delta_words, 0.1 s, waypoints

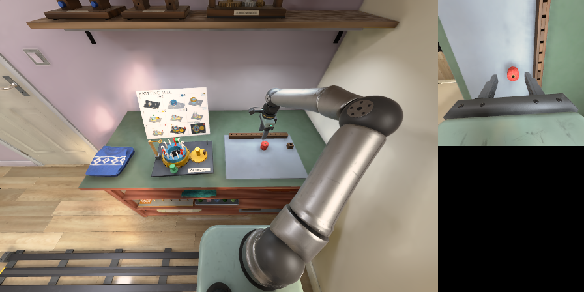R 243 579 579, -1 100 0, -2 0 100, 59. Base. Head 0 50. Camera 724, 0 77 64, 100 0 0

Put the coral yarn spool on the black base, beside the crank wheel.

R right 40 down 54 away 6 tipaway 0 B500499500 E499500
